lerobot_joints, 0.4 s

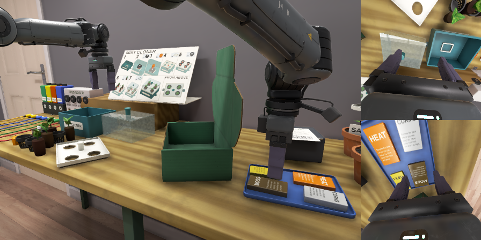R joints -8 13 18 79 -46 -69 -67, 334 -396 70, 0 0 -100, -100 -8 0, 63. L joints 0 1 6 99 5 -99 -11, 429 297 215, 0 0 -100, 0 100 0, 94. Torso joints 742. Base. Camera -164 -453 294, 82 52 -24, 53 -85 -2
{"right_j1.pos": -8.3, "right_j2.pos": 12.7, "right_j3.pos": 18.0, "right_j4.pos": 79.0, "right_j5.pos": -45.6, "right_j6.pos": -69.2, "right_j7.pos": -67.3, "right_grip.pos": 67, "left_j1.pos": -0.3, "left_j2.pos": 0.8, "left_j3.pos": 5.8, "left_j4.pos": 99.4, "left_j5.pos": 4.9, "left_j6.pos": -99.1, "left_j7.pos": -10.6, "left_grip.pos": 100, "t1.pos": 742.3, "forward.pos": 0.0, "left.pos": 0.0, "turn_left.pos": 0.0}

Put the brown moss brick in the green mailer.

{"right_j1.pos": -6.9, "right_j2.pos": 13.3, "right_j3.pos": 16.5, "right_j4.pos": 77.3, "right_j5.pos": -44.9, "right_j6.pos": -68.5, "right_j7.pos": -67.9, "right_grip.pos": 67, "left_j1.pos": -0.3, "left_j2.pos": 0.8, "left_j3.pos": 5.8, "left_j4.pos": 99.3, "left_j5.pos": 4.9, "left_j6.pos": -99.2, "left_j7.pos": -10.6, "left_grip.pos": 100, "t1.pos": 742.3, "forward.pos": 0.0, "left.pos": 0.2, "turn_left.pos": 0.0}
